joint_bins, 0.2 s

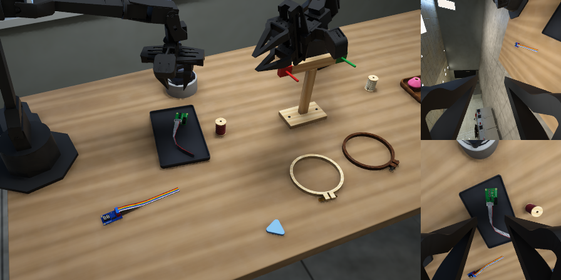R joints 77 8 97 1 75 115, 145 -90 137, -1 0 -100, 62 78 0, 39. L joints 45 9 89 71 39 11, 370 -7 305, 11 -94 -32, -6 31 -95, 39. Camera 873 -443 733, -60 38 -70, 54 84 -1

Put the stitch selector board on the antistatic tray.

128 128 126 128 131 128 152 128 128 128 128 128 128 150
